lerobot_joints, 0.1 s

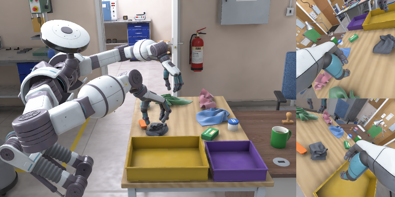R joints 147 77 -98 132 81 -63 35, 613 -261 163, 1 1 -100, 91 41 2, 52, tips 21 22 153, 30 94 154, 6 94 154. L joints 126 57 -77 115 84 -67 19, 720 159 166, 0 0 -100, -76 64 0, 24, tips 22 -36 153, 30 -80 155, 6 -80 155. Torso joints 279. Base. Camera 621 -1490 757, -3 93 -37, 100 2 -3
{"right_j1.pos": 146.6, "right_j2.pos": 77.1, "right_j3.pos": -98.0, "right_j4.pos": 132.0, "right_j5.pos": 80.7, "right_j6.pos": -63.5, "right_j7.pos": 35.2, "right_grip.pos": 43, "right_thumb_x.pos": 20.8, "right_thumb_y.pos": 22.3, "right_thumb_z.pos": 153.4, "right_index_x.pos": 30.0, "right_index_y.pos": 94.2, "right_index_z.pos": 154.5, "right_middle_x.pos": 5.7, "right_middle_y.pos": 94.4, "right_middle_z.pos": 154.3, "left_j1.pos": 125.9, "left_j2.pos": 57.3, "left_j3.pos": -76.6, "left_j4.pos": 114.7, "left_j5.pos": 83.8, "left_j6.pos": -67.0, "left_j7.pos": 19.0, "left_grip.pos": 20, "left_thumb_x.pos": 21.6, "left_thumb_y.pos": -35.9, "left_thumb_z.pos": 153.1, "left_index_x.pos": 29.6, "left_index_y.pos": -80.4, "left_index_z.pos": 154.9, "left_middle_x.pos": 5.7, "left_middle_y.pos": -80.5, "left_middle_z.pos": 154.5, "t1.pos": 279.3, "forward.pos": 0.0, "left.pos": 0.0, "turn_left.pos": 0.0}

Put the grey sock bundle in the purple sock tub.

{"right_j1.pos": 144.7, "right_j2.pos": 75.7, "right_j3.pos": -97.4, "right_j4.pos": 133.0, "right_j5.pos": 81.1, "right_j6.pos": -59.4, "right_j7.pos": 32.1, "right_grip.pos": 44, "right_thumb_x.pos": 21.0, "right_thumb_y.pos": 22.7, "right_thumb_z.pos": 153.4, "right_index_x.pos": 29.9, "right_index_y.pos": 94.3, "right_index_z.pos": 154.5, "right_middle_x.pos": 5.7, "right_middle_y.pos": 94.5, "right_middle_z.pos": 154.3, "left_j1.pos": 125.9, "left_j2.pos": 57.3, "left_j3.pos": -76.6, "left_j4.pos": 114.7, "left_j5.pos": 83.8, "left_j6.pos": -67.0, "left_j7.pos": 18.9, "left_grip.pos": 21, "left_thumb_x.pos": 21.7, "left_thumb_y.pos": -35.6, "left_thumb_z.pos": 153.2, "left_index_x.pos": 29.6, "left_index_y.pos": -80.4, "left_index_z.pos": 155.0, "left_middle_x.pos": 5.7, "left_middle_y.pos": -81.3, "left_middle_z.pos": 154.9, "t1.pos": 279.3, "forward.pos": 0.0, "left.pos": 0.0, "turn_left.pos": 0.0}
